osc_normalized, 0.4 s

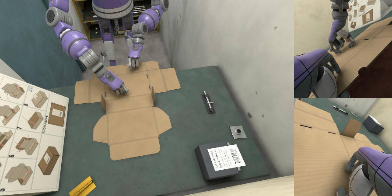R 575 -20 862, 1 1 -100, 64 77 1, 27, tips 16 19 106, 16 77 107, 6 44 73, -10 40 64. L 423 73 857, 35 -12 -93, -87 31 -37, 28, tips 16 -17 107, 16 -77 108, 6 -44 75, -10 -41 66. Base. Camera 1073 72 1557, -52 6 -85, 16 99 -3

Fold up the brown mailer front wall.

[0.000, -0.001, -0.006, 0.000, 0.000, 0.000, 0.54, -0.003, -0.021, 0.005, 0.000, 0.000, 0.000, 0.000, 0.000, -0.017, 0.000, 0.000, -0.020, 0.153, 0.016, 0.249, 0.055, 0.191, 0.123, 0.43, 0.000, 0.000, 0.000, 0.000, 0.000, 0.000, 0.000, 0.000, 0.000, 0.000, 0.000, 0.000, 0.000, 0.000, 0.000]
